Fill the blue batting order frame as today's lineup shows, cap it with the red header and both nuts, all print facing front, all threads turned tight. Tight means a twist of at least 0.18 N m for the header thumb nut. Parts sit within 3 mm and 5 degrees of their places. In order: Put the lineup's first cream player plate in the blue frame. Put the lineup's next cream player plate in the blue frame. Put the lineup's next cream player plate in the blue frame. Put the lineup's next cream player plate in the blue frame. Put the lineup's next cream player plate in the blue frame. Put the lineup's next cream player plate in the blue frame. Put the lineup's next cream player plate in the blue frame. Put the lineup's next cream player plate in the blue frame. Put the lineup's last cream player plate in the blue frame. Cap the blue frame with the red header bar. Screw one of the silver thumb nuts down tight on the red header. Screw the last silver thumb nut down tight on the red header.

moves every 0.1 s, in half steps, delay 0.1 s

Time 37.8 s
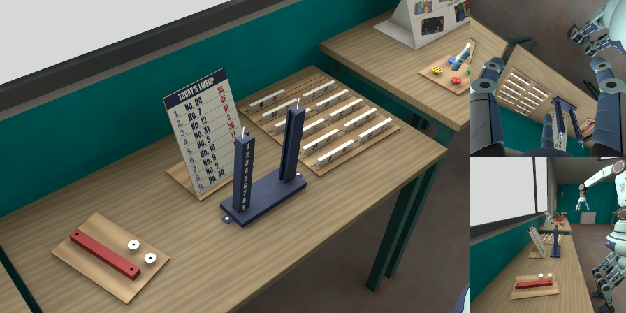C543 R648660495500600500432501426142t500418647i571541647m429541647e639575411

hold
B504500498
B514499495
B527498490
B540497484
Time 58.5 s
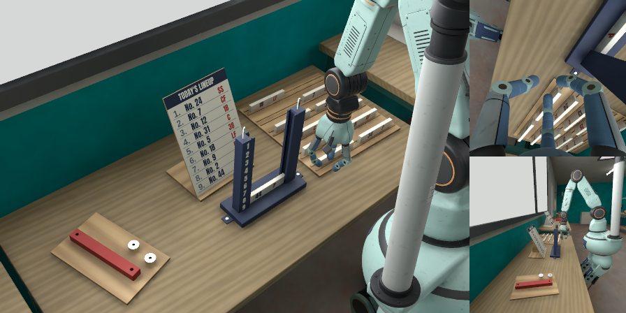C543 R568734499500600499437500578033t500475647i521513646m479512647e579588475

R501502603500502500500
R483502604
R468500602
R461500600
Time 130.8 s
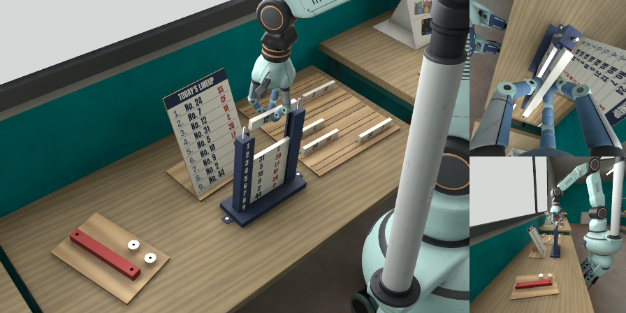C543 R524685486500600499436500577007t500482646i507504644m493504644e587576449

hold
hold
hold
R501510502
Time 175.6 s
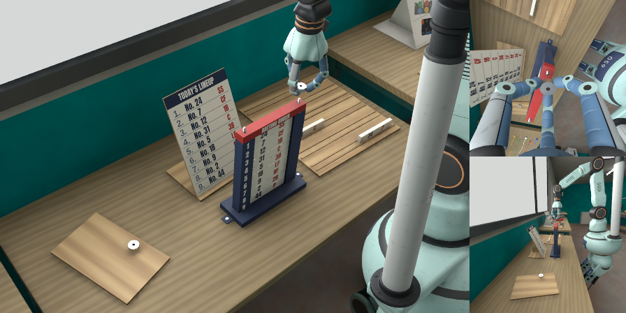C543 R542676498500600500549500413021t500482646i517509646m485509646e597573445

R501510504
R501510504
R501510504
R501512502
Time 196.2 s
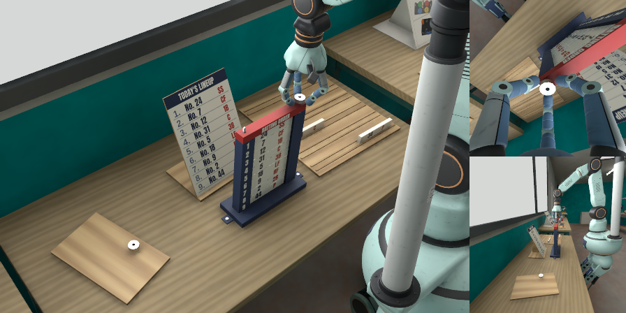C543 R542685499499600500406499535032t500476647i521512646m479512647e594574448

R500500500500390500500
R500500500500390500500
R500500500500388500500
R500500500500388500500
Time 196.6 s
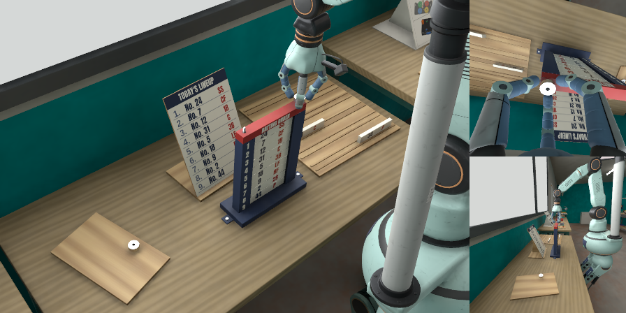C543 R542685499500600500411500454032t500476647i521512646m479512647e594574448

R500500500500388500500
R500500500501390502500
R500500500501392502500
R500500500500392500500t500505500i496498500m505497500
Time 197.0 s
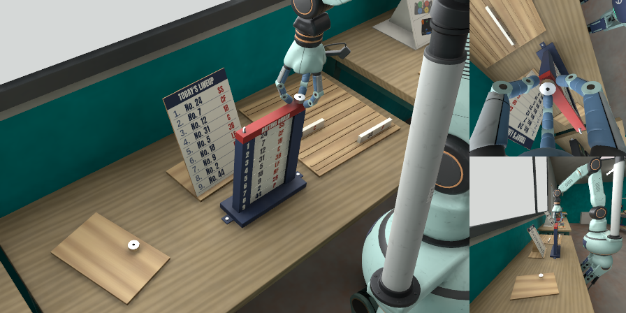C543 R542685499500600500474500403032t500476647i521512646m479512647e594574448

R500500500500388500500
R500500500500396500500t500505500i496498500
R500500500500436500500t500502499i497498499m503498498
R500500500500478500500t500505498i494496497m507496496
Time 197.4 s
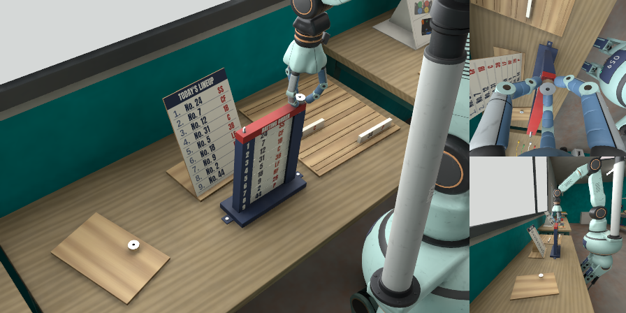C543 R542685499500600500548500413024t500480647i518511647m483510647e594574448

Rt500508496i490494495m511494494
Rt500508496
R500500500500508500500
R500498500500546500500t500508497
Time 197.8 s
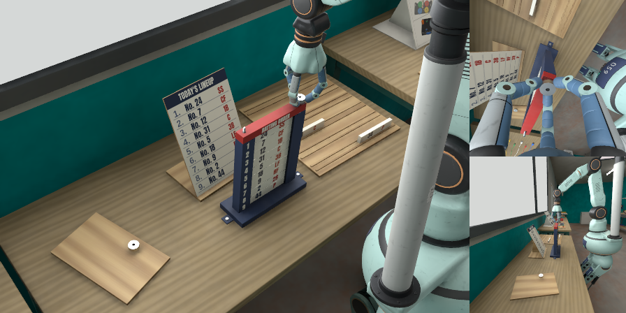C543 R542685500500600500552500414021t500482646i516509646m484509646e594575448

R500498500500588500500
R500498500500608500500m510493495
R500498500500610500500
R500500500500610500500
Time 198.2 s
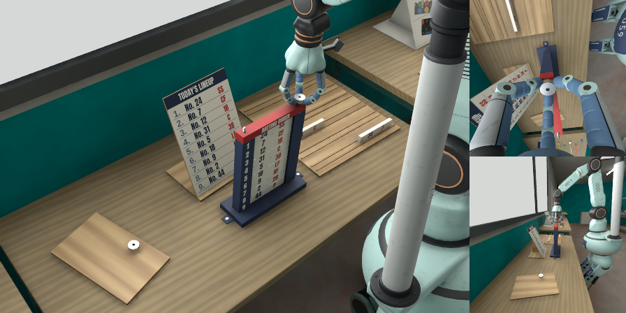C543 R542685499500600500490500401021t500482646i517509646m485510646e594574448

R500498500500612500500
R500498500499610498500
R500500500499612498500
R500498500500610500500i490496496
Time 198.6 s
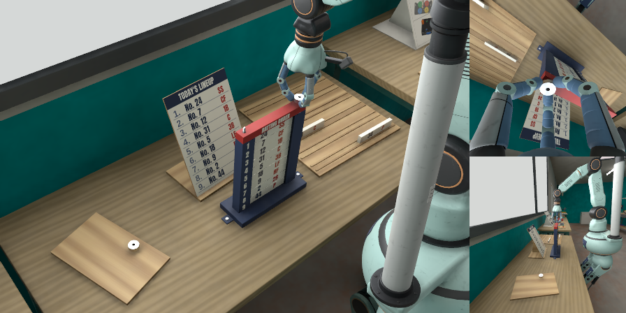C543 R542685499500600500420500440021t500482646i517509646m485510646e594574448

R500498500500610500500
R500498500500610500500
R500498500499610498500
R500498500499610498500i489496495m508493496
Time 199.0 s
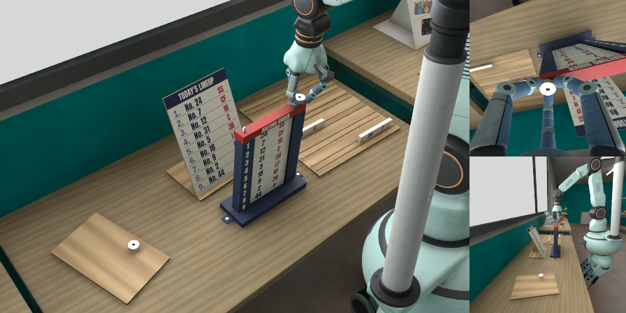C543 R542685499500600500402500518021t500482646i517509646m485510646e594574448

R500498500500612500500
R500498500500610500500
R500498500500612500500
R500500500500610500500
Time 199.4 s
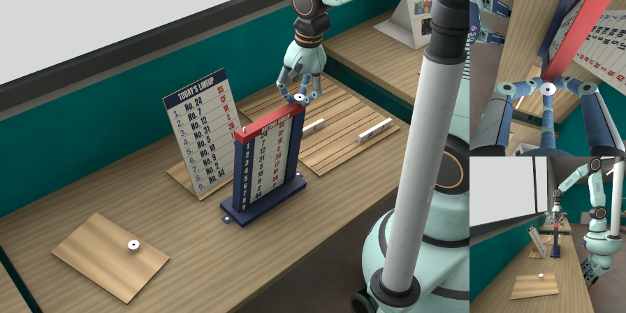C543 R542685499500600500448500585021t500482646i517509646m484509646e594574448

R500498500500610500500
R500498500499612498500
R500498500499610498500
R500498500500610500500
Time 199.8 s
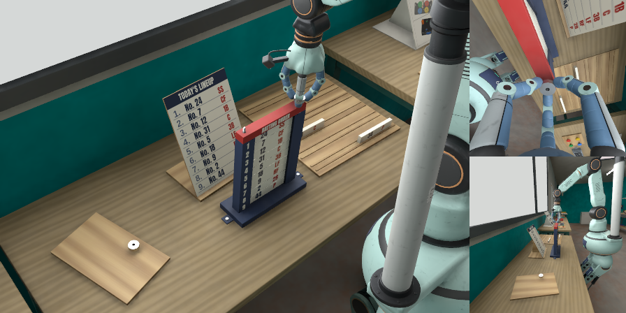C543 R542685499500600500529500596021t500482646i516509646m484509646e594574448

R500498500500610500500
R500498500500610500500
R500498500501610498500
R500498500501610498500
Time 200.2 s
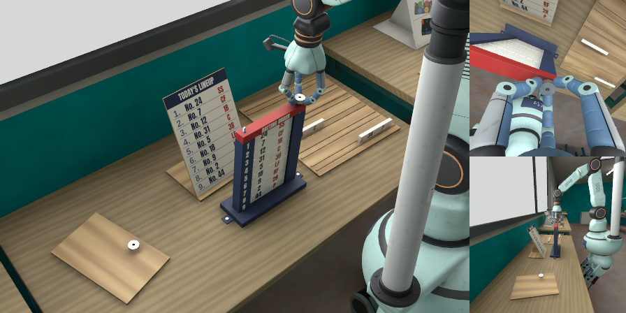C543 R542685500500600500590500544021t500482646i516509646m484509646e594574448

R500498500500610500500t500506498i493497497m507495497
R502498499500612500500t500502499i498499499m502498499
R500498500500606500500t500499500i501500500m499500500
R500498500500564500500t500497500i503502500m497502500
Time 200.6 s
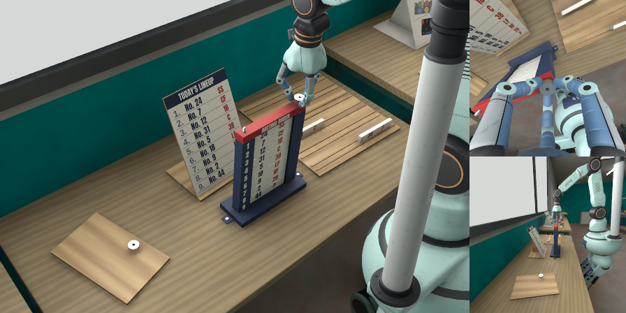C543 R542685500500600500593500464022t500481647i517509646m483510647e594574448

R500498500500524500500t500496500i503502500m496502500
hold
hold
R500502500500452500500t500498500
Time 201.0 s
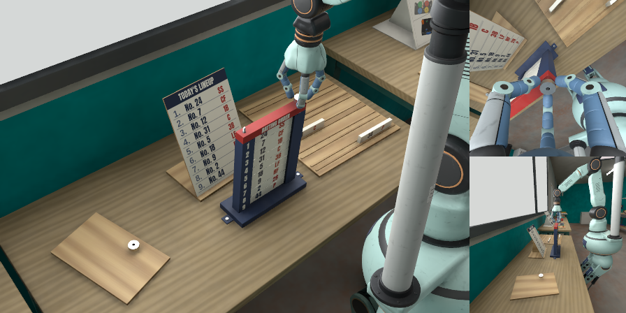C543 R542684500500600500584500446030t500477646i520511646m480512647e594574448

R500504500500406500500i501501500
R500502500500392500500m499500500
R500500500500388500500
R500500500501390502500
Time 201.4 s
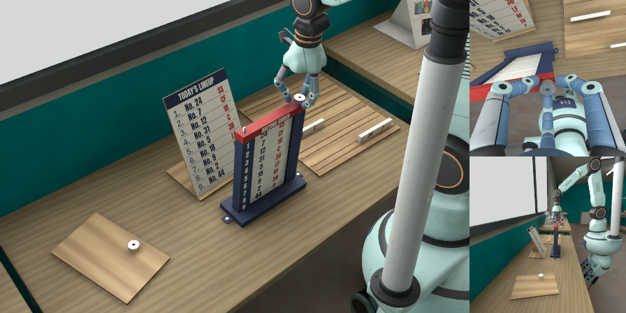C543 R542685500501600500600499509032t500476646i521512646m479512647e594575448

R500500500501390502500
R500500500500390500500
R500500500500388500500
R500500500500388500500
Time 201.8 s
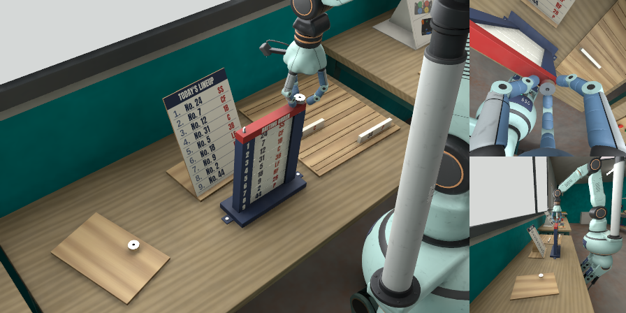C543 R542685500500600500560499580033t500476646i521512646m479512647e594574448

R500500500500390500500
R500500500498390501500
R500500500498390501500
R500500500500390500500
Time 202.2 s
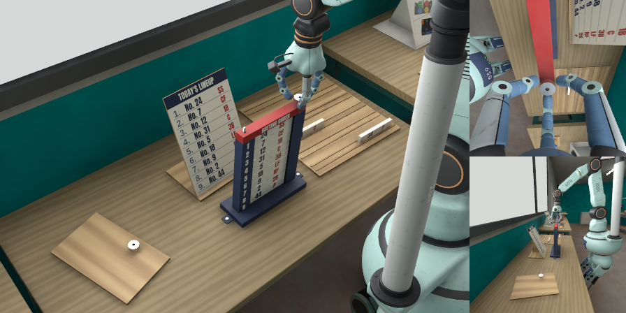C543 R542685500500600500482500598033t500476646i521512646m479512647e594574448

R500500500500390500500
R500500500500390500500
R500500500501390502500
R500500500501388502500
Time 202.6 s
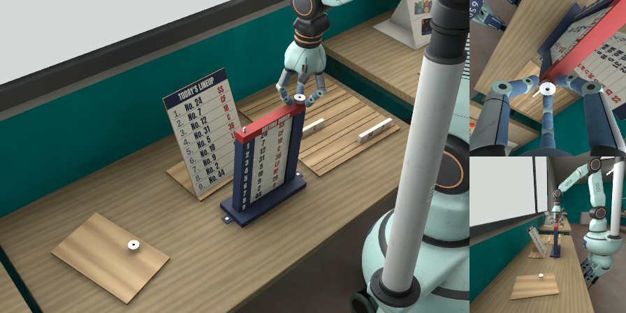C543 R542685500500600500415500553033t500476646i521512646m479512647e594574448

R502500499500390500500
R500500500500388500500
R500500500500388500500
R500500500500390500500
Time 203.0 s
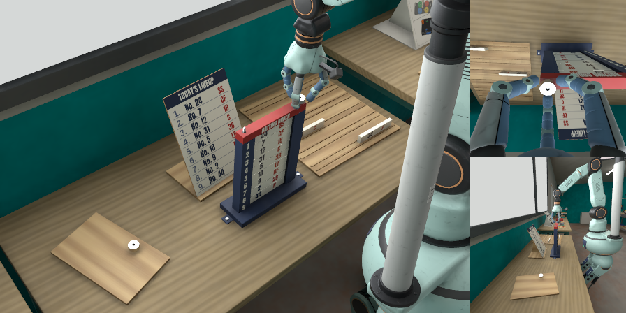C543 R542685500499600500404499472033t500476646i521512646m479512647e594574448

R500500500500390500500
R500500500500390500500
R500500500500390500500
R500500500500390500500
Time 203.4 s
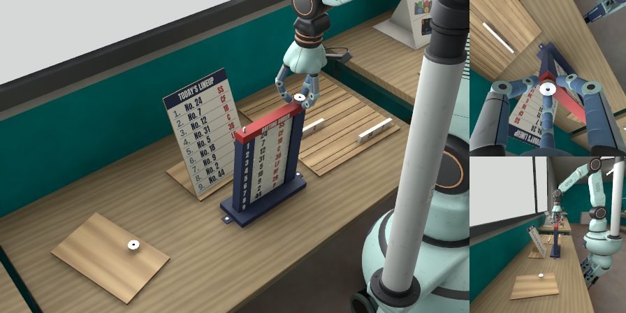C543 R542685499500600500456500410033t500476646i521512646m479512647e594574448

R500500500501390502500t500505500i497498500m505497500
R500500500501390502500
R500500500500398500500t500505500i497498500
R500500500500438500500t500504500i496498500m503498499
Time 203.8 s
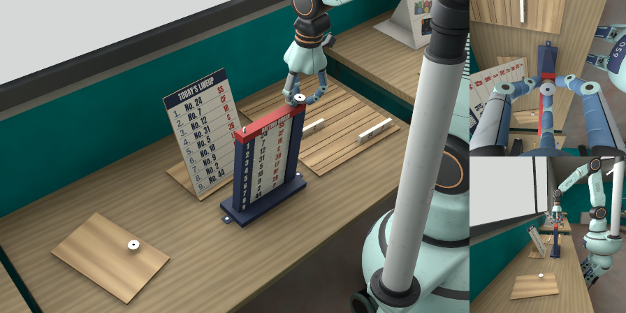C543 R542685499500600500536500407026t500480647i519511646m482510647e594574448

R500500500500476500500t500501500i499500500m502499499
Rt500508496i491495495m512494494
Rt500514493i485491491m519491490
R500500500500508500500t500515492i483490490m520490488
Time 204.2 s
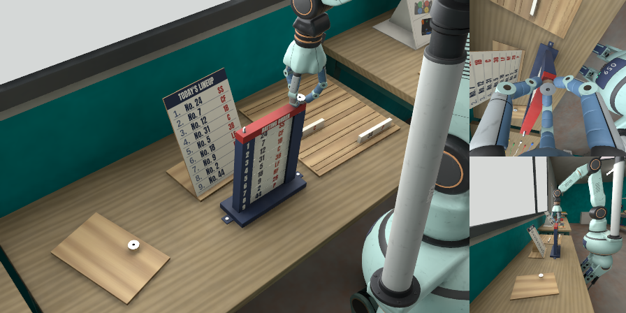C543 R542685500500600500553500415021t500481646i516510645m483508646e594575448

R500498500500542500500t500516492i482490490m521489488
R502498499500578500500i483490490
R502498499500594500500t500515493i482491490m519488488
R500498500500598500500t500516492i480492489m520487487
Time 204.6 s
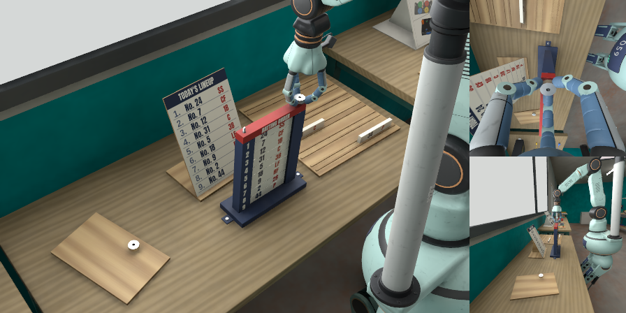C543 R542685500500600500516500401020t500482646i517507645m485510646e594575448

R500498500499598498500t500518491i477491487m523485485
R500498500499598498500t500520489i475490485m525483482
R499498498500598500500t500521488i473489483m526482481
R499498498500598500500
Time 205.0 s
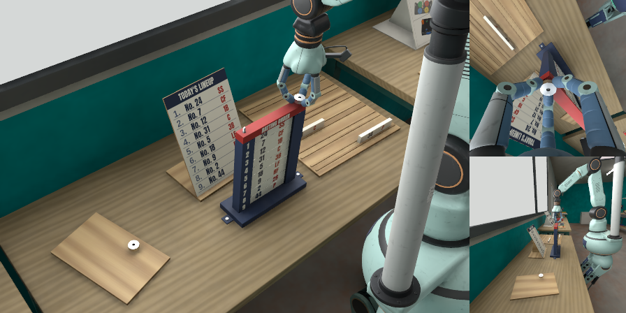C543 R542685500500600500446500416019t500483646i517507645m485510646e594575448

R500498500500598500500
R500498500499598498500
R500498500499598498500
R498498501500596500500i473491484
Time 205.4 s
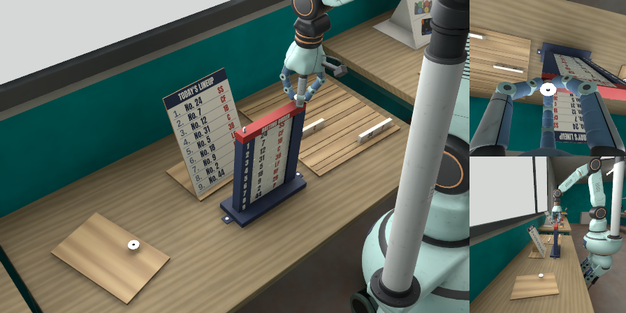C543 R543685500500600500403500474019t500483646i516507645m485509646e594574448

R498498501500598500500
R500498500500596500500
R498498501500580500500
R498498501500564500500
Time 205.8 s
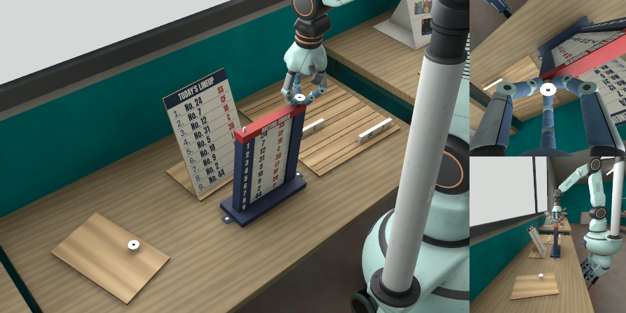C543 R543685499500600500410500543019t500483646i516507645m485509646e594574448

R498498501500560500500t500519490i475493486m523482484
R498498501500558500500t500521488i472492484m525481481
R498498501500558500500
R498498501500558500500i472493484m525480481
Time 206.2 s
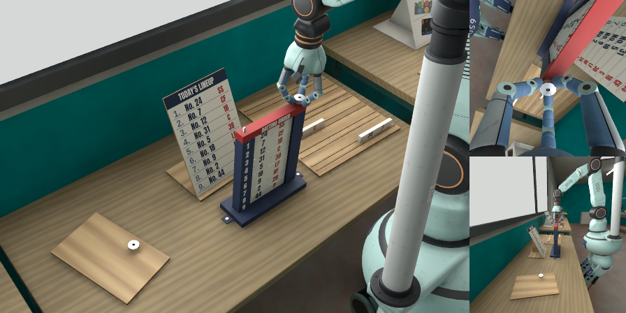C543 R543685499500600500438500578019t500483646i516507645m485509646e594574448

R501498502500556500500
R501498502500556500500
R500498500500558500500
R501498502500560500500
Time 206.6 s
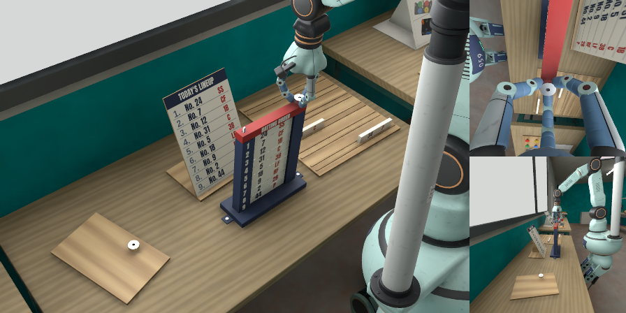C543 R542685499500600500476500597019t500483646i516507645m485509646e594574448

R501498502500560500500
R501498502500558500500
R501498502500558500500i472494483m525480480
R501498502500556500500
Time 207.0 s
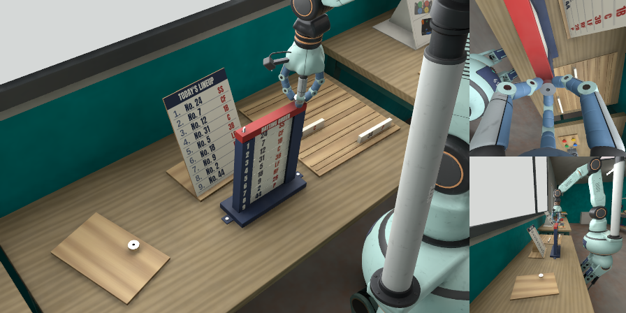C543 R542685499500600500519500598019t500483645i517506645m486510646e594574448

R501498502500542500500i470497484m523477481
R501498502500528500500i469499484m522475480
R501498502500522500500i469501484m521473480
R500500500500500500500i469502484m520472480
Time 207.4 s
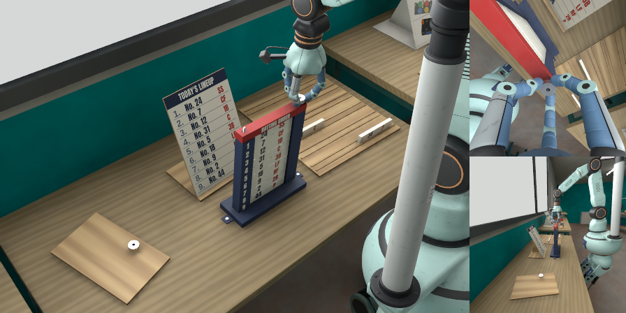C543 R542685499500600500545500589019t500483645i518503645m488513646e594575448

hold
R501500502500496500500t501520489i468503484m519471480
hold
hold
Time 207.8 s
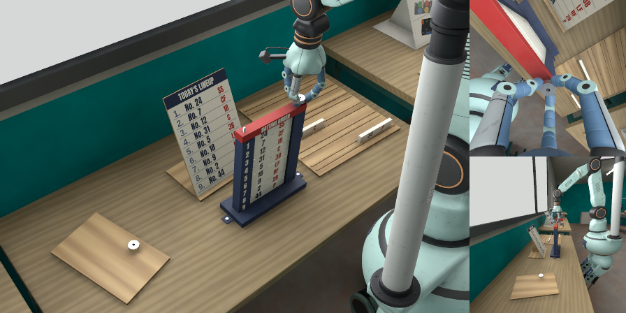C543 R542685499500600500543500590019t500483645i517504645m487512646e594575448

Rt501518490i471501485m521474481
Rt500508496i486500495m510490494
Rt500499500i501500500m500500501
Rt500497500i502502500m498501500
Rt500496500i503503500m496502500
Rt500491501i506508501m489503500
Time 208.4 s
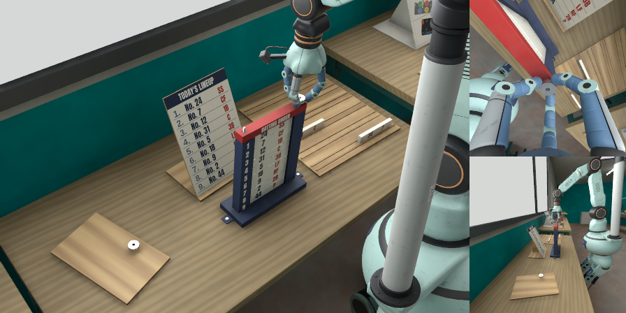C543 R542685499500600500543500590024t500480646i520504645m486514646e594575448

Rt500490501i508509501m488502500
Rt500493501i504507502m492501501
Rt500495501i501504501
Rm499499500
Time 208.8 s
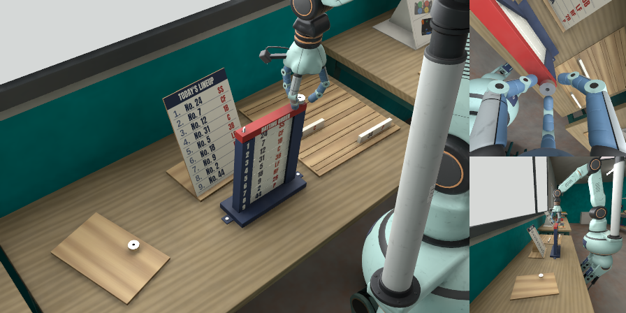C543 R542685500500600500543500590041t500472646i526513646m475516646e594575448

Rt500497501i499501500
R499492498i500501500
R499478498
R492466492500498500500t500500499
R479458483500496500500t500501499
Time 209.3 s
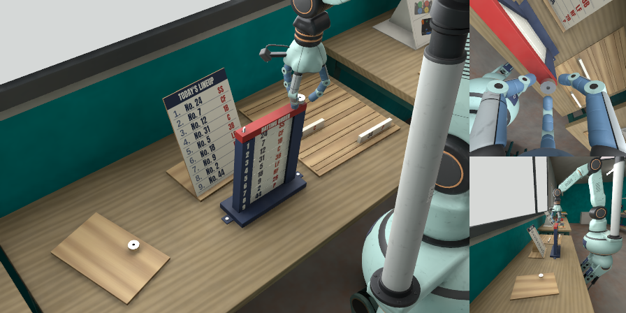C543 R542683499500600500543500590043t500469647i525514647m475515646e595574447

R458468466500478500500
R436484449500454500500t500501500
R423496438498438501500
R418500435498434501500
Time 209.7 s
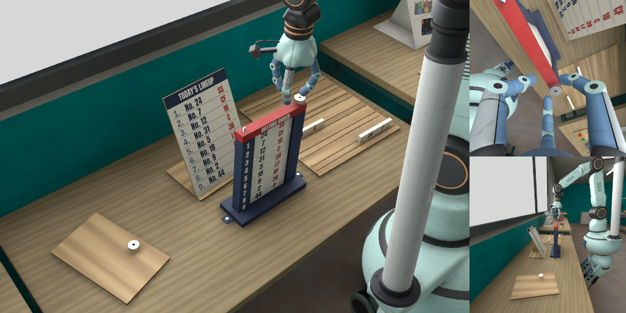C543 R534676492501600501526499596042t500470646i525514647m475515646e595574445

R418502435498432501500
R418502433498432501500
R417504431499432502500
R418508435499432502500
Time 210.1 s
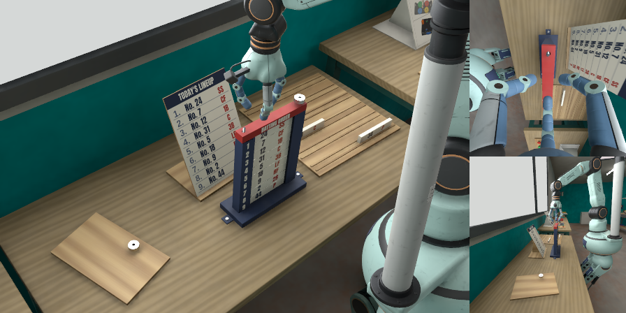C543 R516676477501600500476500597042t500471646i525514647m475515646e587576447

R415518440498432501500
R416530444498434501500
R417544448499432502500
R421554453499432502500
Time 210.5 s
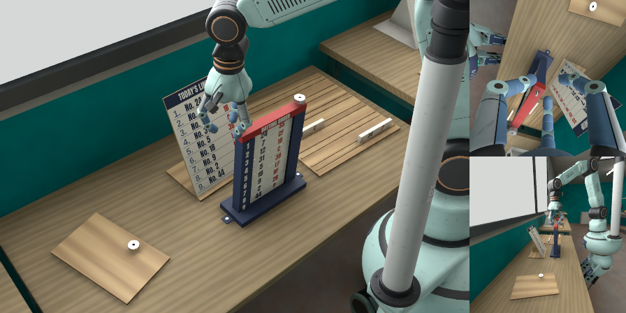C543 R498680464501600500432501573042t500471646i525514647m475515646e574580447

R423566461499432502500
R429572469498432501500
R431578473499432502500
R433578475499432502500
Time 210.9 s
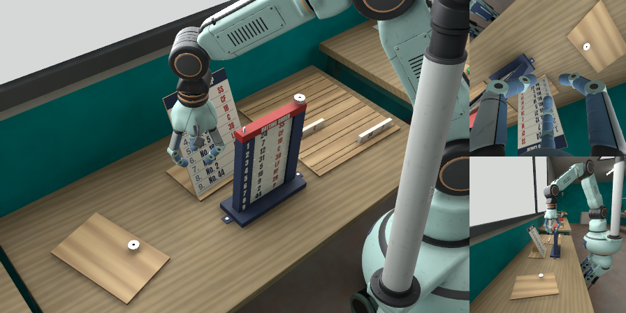C543 R481694455501600500404501530042t500471646i525514647m475515646e556589446

R435580476499432502500
R435580476501434502500
R435578476501434502500
R433580475499432502500
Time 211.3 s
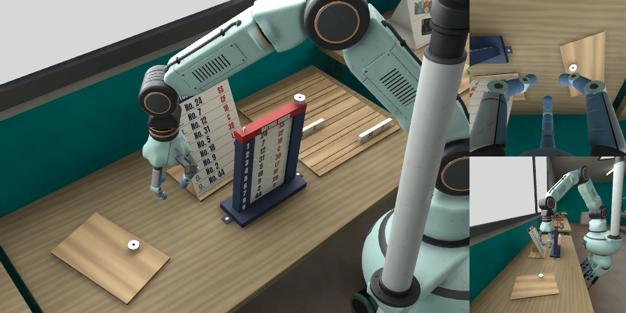C543 R467711449501600500402501479042t500471646i525514647m475515646e540603444

R433582475499432502500
R435584476501434502500
R445582480501454502500
R456580485
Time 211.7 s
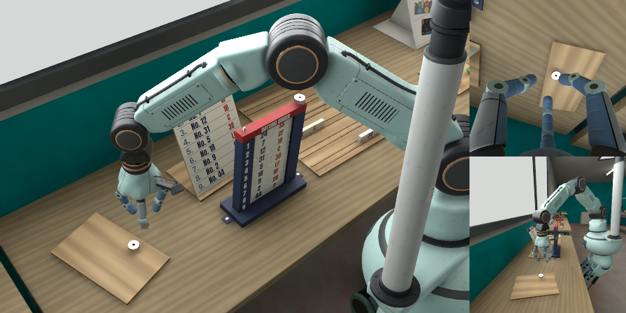C543 R453729443501600500425501434042t500471646i525514647m475515646e526621441

R473564491499496502500
R486544495
R496522499
hold
